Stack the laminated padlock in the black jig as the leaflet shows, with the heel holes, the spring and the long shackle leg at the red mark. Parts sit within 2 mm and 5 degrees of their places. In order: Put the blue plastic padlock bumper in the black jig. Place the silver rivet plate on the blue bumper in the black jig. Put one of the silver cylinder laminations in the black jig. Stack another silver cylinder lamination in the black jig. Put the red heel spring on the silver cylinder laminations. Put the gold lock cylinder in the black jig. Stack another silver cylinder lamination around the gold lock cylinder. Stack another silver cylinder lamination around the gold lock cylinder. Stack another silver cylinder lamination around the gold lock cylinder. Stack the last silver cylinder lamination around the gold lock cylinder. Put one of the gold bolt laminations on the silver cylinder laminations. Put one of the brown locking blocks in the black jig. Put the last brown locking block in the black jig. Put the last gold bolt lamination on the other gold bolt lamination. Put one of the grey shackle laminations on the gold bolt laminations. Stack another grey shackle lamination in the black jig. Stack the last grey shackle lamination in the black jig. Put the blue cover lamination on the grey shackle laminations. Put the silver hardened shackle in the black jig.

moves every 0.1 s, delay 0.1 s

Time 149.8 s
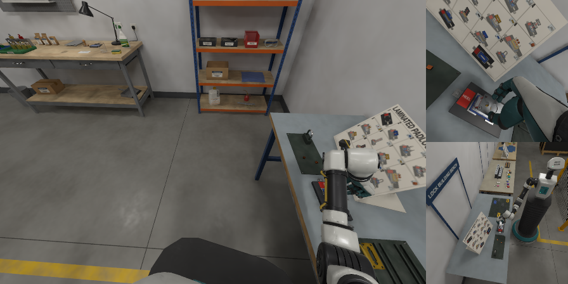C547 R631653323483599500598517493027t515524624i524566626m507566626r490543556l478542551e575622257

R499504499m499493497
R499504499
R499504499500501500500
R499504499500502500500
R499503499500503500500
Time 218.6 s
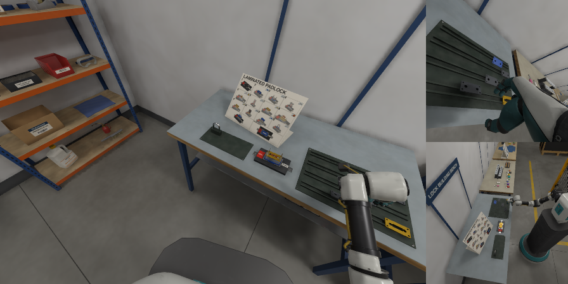C547 R642649307508599485584502555059t515510624i524584625m506583625r490540566l479539560e588624229

R539512484504488504500t500501500i500499500m500499500
R543513483505486504500t500506500i500497500m500497500r500500498l500500499
R544514482505485504500t500500499i500499500m500499500r500500501l501500500
R543515482505486504500t500504500i500497500m500497500r500500499l500500499
R539515485505488503500t500499500i499500500m500499500r500500501l500500501
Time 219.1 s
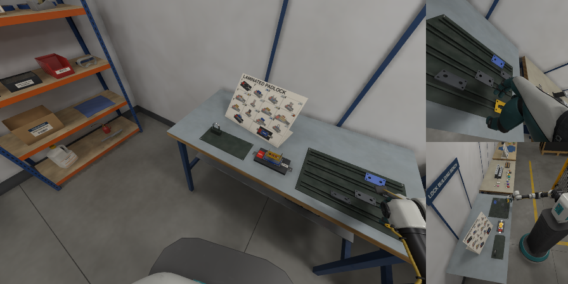C547 R663657299503600493568503573052t515513624i524580625m506580625r490540566l479539559e606609213

R534515487505490502500t500500501i500501500
R527514490504492501500t500499500i500501500m500501500
R520511491503494500500
R513507494502495500500
R508503496501497500500
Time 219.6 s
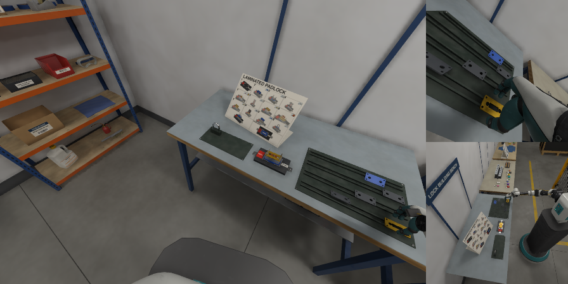C547 R676664294500600500557500582052t515513624i524580625m506580625r490540566l479539560e609604214

hold
hold
hold
hold
R499499500
hold
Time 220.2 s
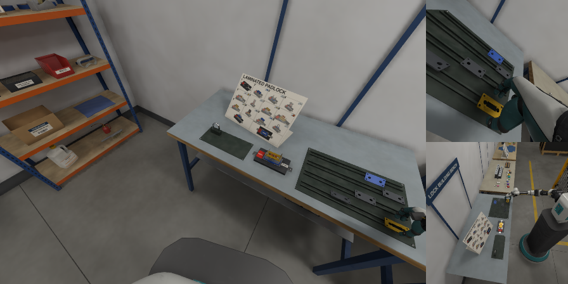C547 R678665293500600500556500583052t515513624i524580625m506580625r490540566l479539560e610604215

hold
hold
R499500500
R499504501
R499508501
R500510501
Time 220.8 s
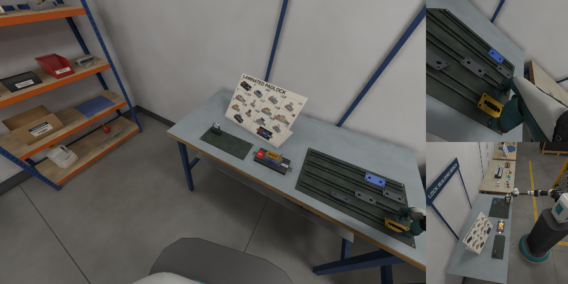C547 R678667294500600500556500583052t515513624i524580625m506580625r490540566l479539560e609605216

R500508501500500500500
R499506501
hold
R498499499
hold
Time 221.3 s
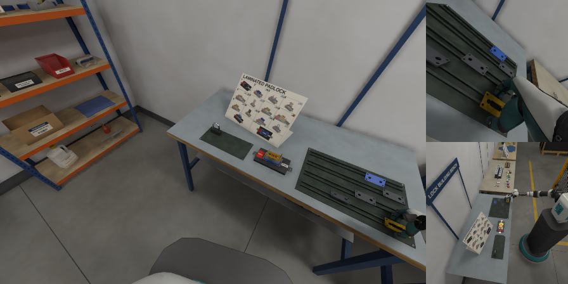C547 R678670294500600500556500583052t515513624i524580625m506580625r490540566l479539560e607607219

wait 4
R499498499
hold
hold
hold
Rt500512500i500488500m500488500
hold
Rt500502500i500499500m500499500
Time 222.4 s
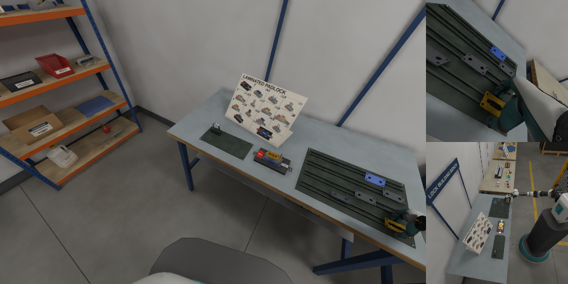C547 R678670294500600500556500583040t515519624i524574626m506574626r490540566l479539560e608607218

Rt501508498i500498499m500498498r500500498l500500498
Rt501517496i499494498m500494497r500500497l501500497
Rt501521495i499490498m500490497r500500497
Rt501519496r500500497l501501497
Rt501519495i499489498m500489497r500500497
Rr500500497l500500498
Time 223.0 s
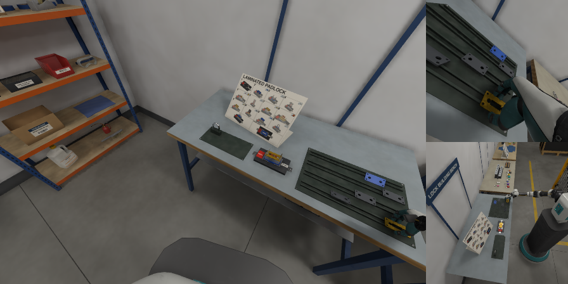C547 R678670294500600500556500583035t515523624i524573625m506573625r490540562l479540556e607607218

Rt502520495r500500497l500500498
R498494500
R498487500r500501497l500501498
R499478499
R499470499
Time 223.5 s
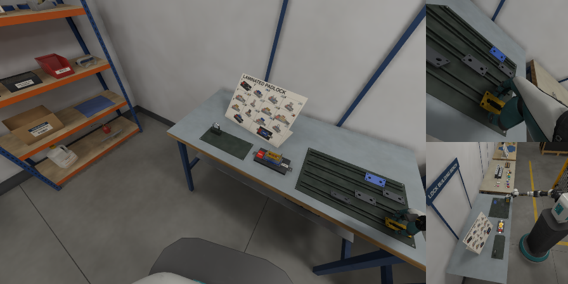C547 R678667294500600500556500583035t515522624i524572625m507572625r490541558l479540553e609605216

R499468500r500501499l500501499
R498473500
R498482500
Rr499501499l500501499
hold
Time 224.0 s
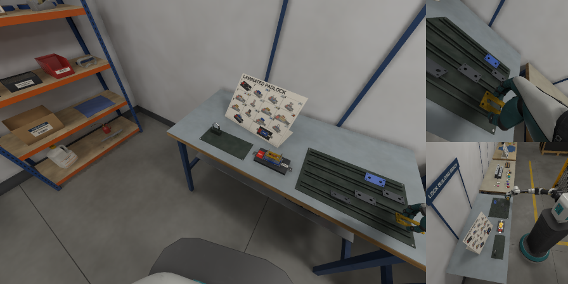C547 R678656294500600500556500583035t515522624i524572625m507572625r490542557l478541552e613599212

hold
B499500505
B497501519
B494503537
R498497500 B492504550
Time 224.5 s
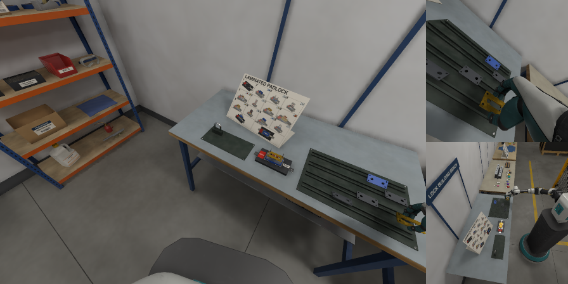C547 R678656294500600500556500583035t515522624i524572625m507572625r490542556l478542551e612599213

B492504554
B493503549
B495502535
B497501517
hold
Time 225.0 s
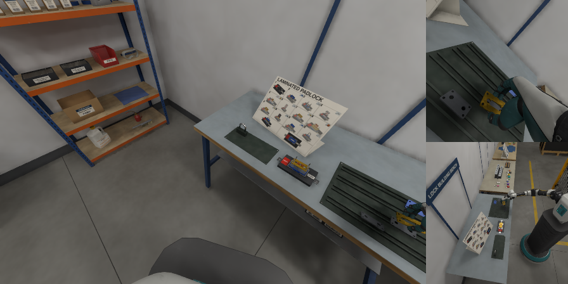C547 R678656293500600500556500583035t515522624i524572625m507572625r490542556l478542551e613599212

hold
hold
hold
R495498503
R492498506
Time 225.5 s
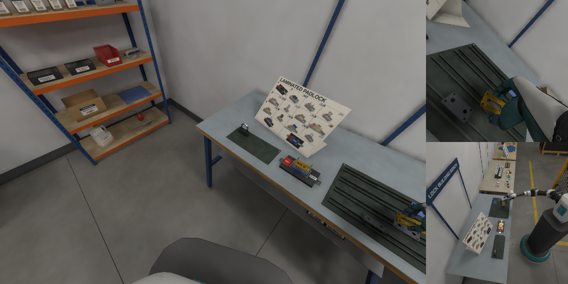C547 R678656294500600500556500583035t515522624i524572625m507572625r490542556l478542551e613599212

R488497510500501500500
R484496514500502500500
R478495520500502500500
R473495525500502500500
R468494531500502500500
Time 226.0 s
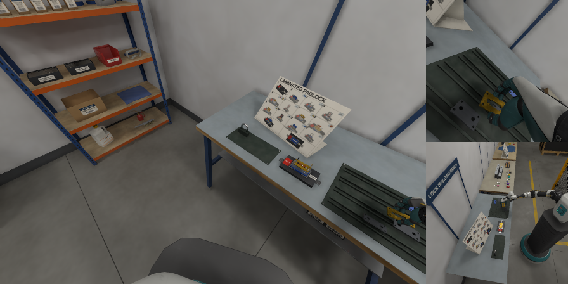C547 R670655301500600500558500581035t515522624i524572625m507572625r490542556l478542551e609605216

R463494534500503500500
R461494536500503500500
R460494537500503500500
R460494539500503499500
R460494538500503499500
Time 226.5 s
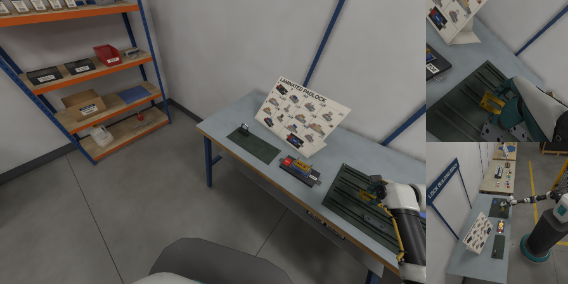C547 R652653319500600500562500578035t515522624i524572625m507572625r490542556l478542551e595618233

R460494538500503500500
R460494537500503500500
R460494537500503500500
R460494537500503500500
R461493537500503500500
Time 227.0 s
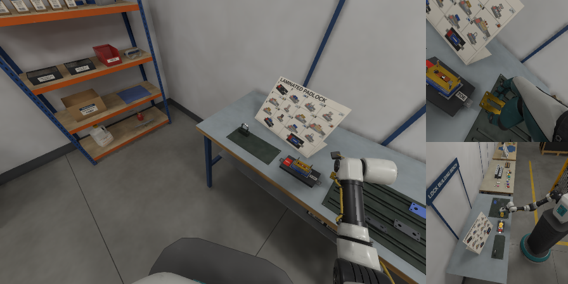C547 R632651339500600500567500575035t515522624i524572625m507572625r490542556l478542551e576623255

R462495535500503500500
R466497531500503499500
R470500527500503499500
R475502522
R480503518501501500500
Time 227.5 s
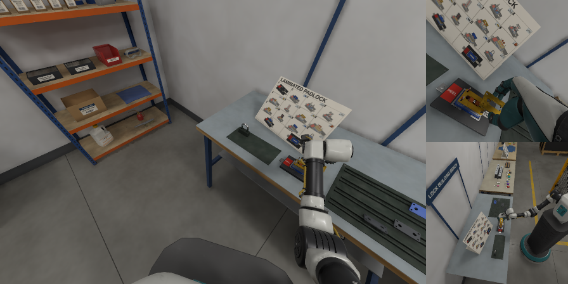C547 R615650356500600500570500571035t515522624i524572625m507572625r490542556l478542551e562619269

R486502512
R490501507500501500500
R495500503500501500500
hold
hold
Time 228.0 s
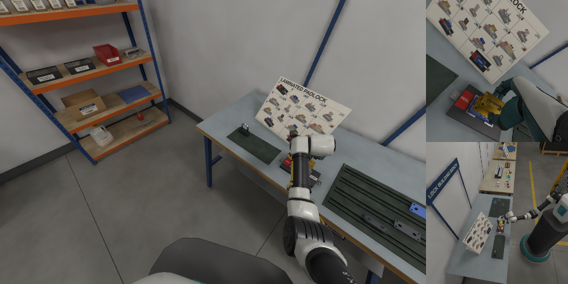C547 R610652361500600500572500570035t515522624i524572625m507572625r490542556l478542551e559618272

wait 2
R498499499
R498501498499500501500m499490498r500501500
R498503498
R499503499
R499504499
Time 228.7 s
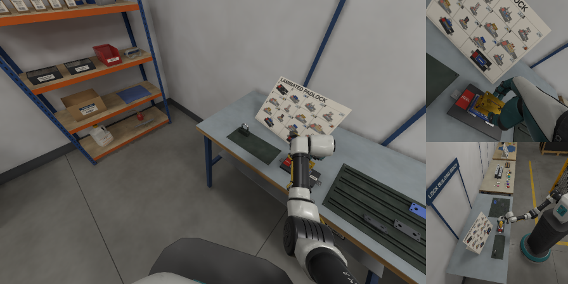C547 R609653360499600499571501570035t515522624i524572625m506572625r490543556l478542551e559618272

R499504499
R499503499
R499503500
R499503499500499500500
R499503499500498500500
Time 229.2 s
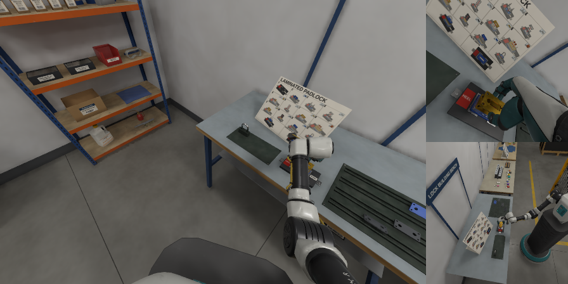C547 R609656360499600499571501570035t515522624i524572625m506572625r490543556l478542551e559618271

R499503499500498500500
R499504499500498500500
R499504499500498500500
R499503499
R499502499500499500500
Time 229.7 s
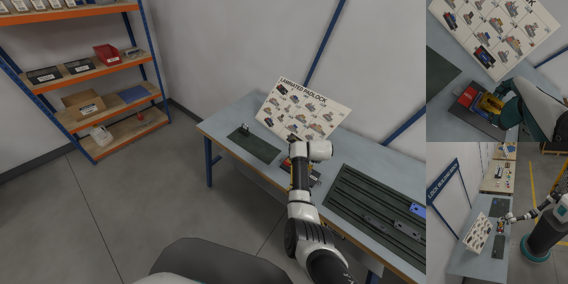C547 R609659360499600499569502573035t515522624i524572625m506572625r490543556l478542551e559619271

R498501499
R498500499
R498500499
R499500500
R499500500
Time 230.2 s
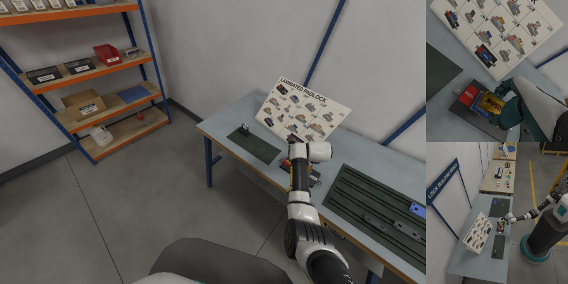C547 R609660360499600499568502573035t516522624i524572625m506572626r490543556l478542551e559619270

hold
R499499499
hold
hold
hold
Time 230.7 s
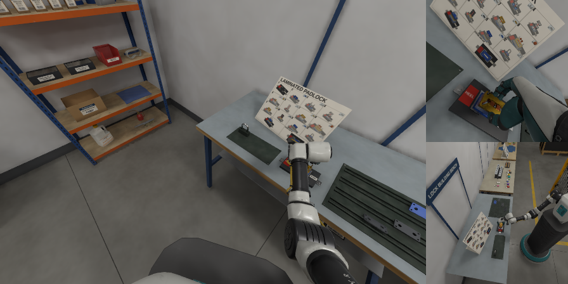C547 R609661360499600499568502573035t516522624i524572625m506572625r490543556l478542551e559619271

R499499498501501498500
R500499498501502497500
hold
R500499500500501499500
R499499501
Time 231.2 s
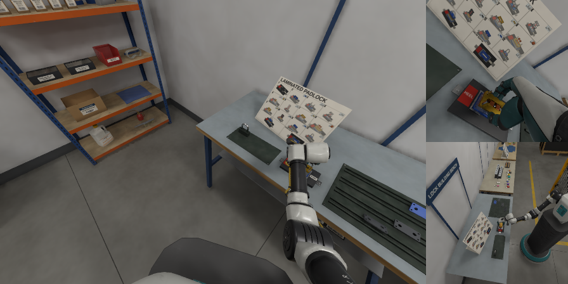C547 R610661360502600500570499572035t516522624i524572625m506572625r490543556l478542551e559619270

hold
R498499500
R497499500
R497499499
hold
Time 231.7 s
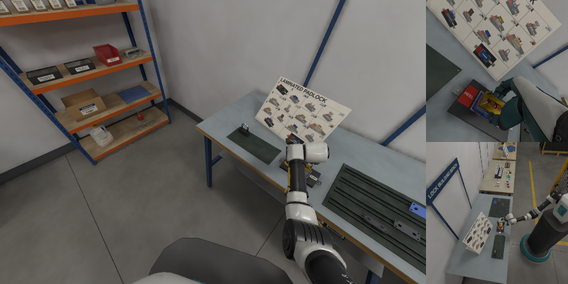C547 R609661360502600500570499571035t515522624i524572625m506572625r490543556l478542551e558619271

R498499498
R499499498
R500499498
hold
hold
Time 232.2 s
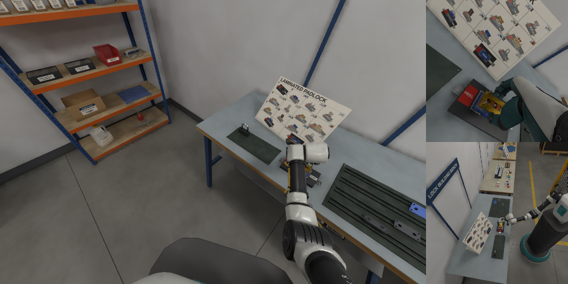C547 R610661360502600500570499571035t515522624i524572625m506572625r490543556l478542551e558620270

R499499500
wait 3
Rt500510498i500495499m500495498
R499498500t499500500i500499500m500499500
R499497500t500498500i500502500m500502500
R499496499t500496500i500504500m500504500
R499495499t500493500i500508500m500509500r500499502l500499501
R499494499i500506500m500507500r500500504l501498505
R501489498m500503500r500499504l500499503
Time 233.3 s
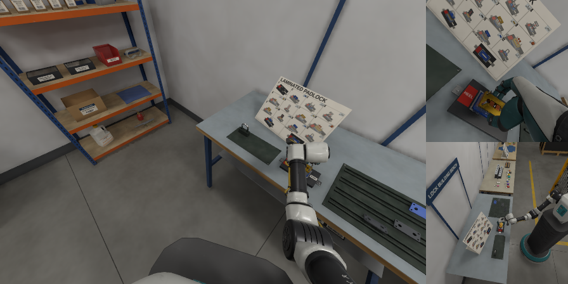C547 R610660360502600500570499571048t515516624i524579625m506579626r490542557l478542552e558619270

R504483495r500497504l501499505
R509477490r500498504l500500503
R515475485r500498503l500500502
R521480479r500500502l500500502
R527488474r500500502
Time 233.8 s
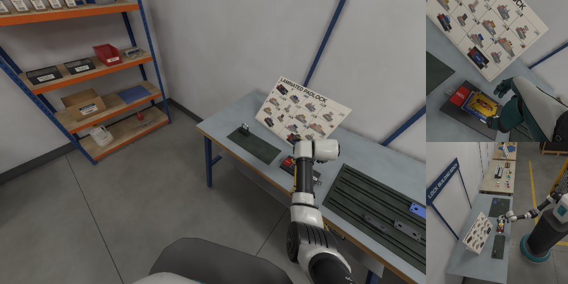C547 R615651356502600500570499571052t515513624i524580625m506580626r490539564l478540557e563620267

R533496468
R538501465r500500502l501499501
R540505461500501500500
R541505461
R542505461
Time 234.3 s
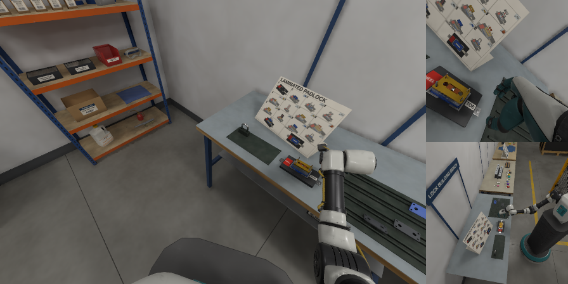C547 R633652338502600500570499571052t515513624i524580625m506580626r490540566l479539559e580623251

R541505461500500501500
R542506460
R542506461
R542506461
R542506461501501500500
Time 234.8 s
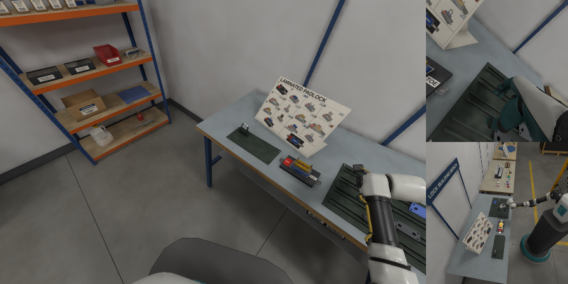C547 R656656318501600500570500571052t515513624i524580625m506580626r490540566l479539559e597617231

R541506461
R540506462
R537507465
R532508470
R526509475
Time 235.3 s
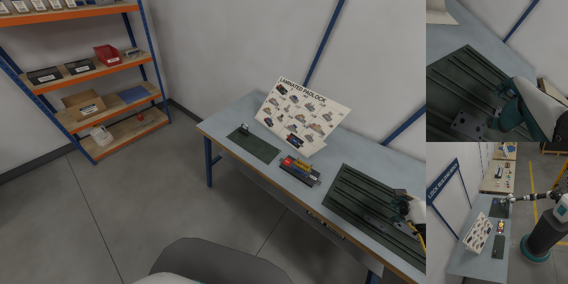C547 R676660300500600500571500570052t515513624i524580625m506580626r490540566l479539559e607607220

R520510480
R514508486
R508504491
R503501495
hold
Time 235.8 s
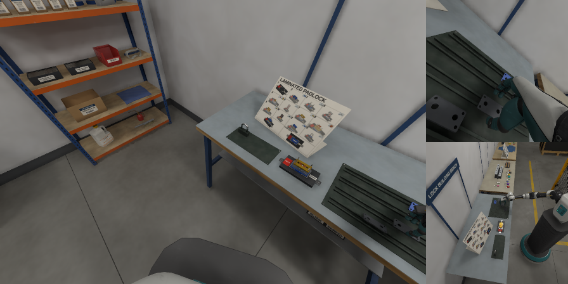C547 R685665292500600501571499570052t515513624i524580625m506580626r490540566l479539559e609605219

hold
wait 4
R498498501
hold
hold
hold
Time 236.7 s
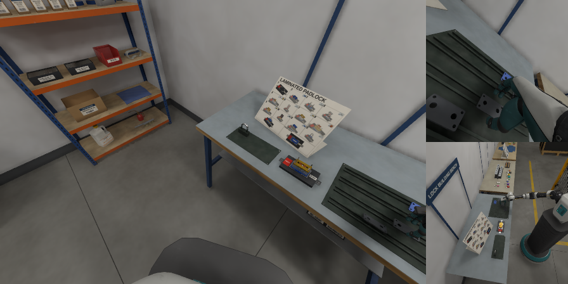C547 R685665292501600500571499570052t515513624i524580625m506580626r490540566l479539559e609605220

R498501501
R498504501
R499507501500500501500
R499508502
R498508501
R498506500
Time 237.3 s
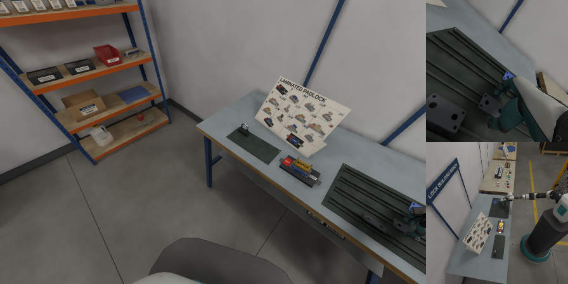C547 R685669292499600500571500570052t515513624i524580625m506580626r490540566l479539559e607607223

hold
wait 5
R499498499
hold
hold
hold
